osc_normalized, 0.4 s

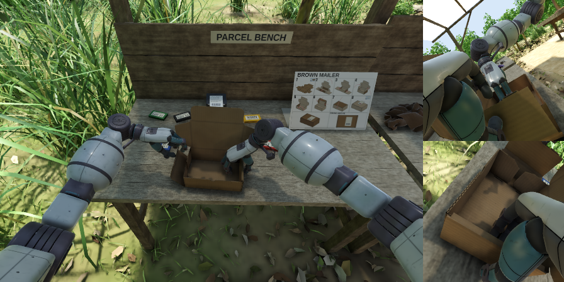R 652 -117 27, -2 -10 -100, 9 99 -10, 50, tips 21 23 153, 30 93 155, 6 93 154. L 664 131 129, -4 -59 -80, 5 80 -59, 21, tips 24 -28 136, 26 -84 136, 8 -54 93. Base. Head 0 46. Camera 112 0 766, 70 0 -72, 0 -100 0

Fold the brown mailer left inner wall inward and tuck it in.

[0.000, 0.000, 0.000, 0.000, 0.000, 0.000, 0.03, 0.000, 0.000, 0.000, 0.000, 0.000, 0.000, 0.000, 0.000, 0.000, -0.039, -0.397, 0.014, 0.238, -0.022, -0.001, 0.73, -0.001, -0.015, -0.011, 0.000, 0.000, 0.000, 0.000, 0.000, 0.000, 0.000, 0.000, 0.000, 0.000, 0.000]
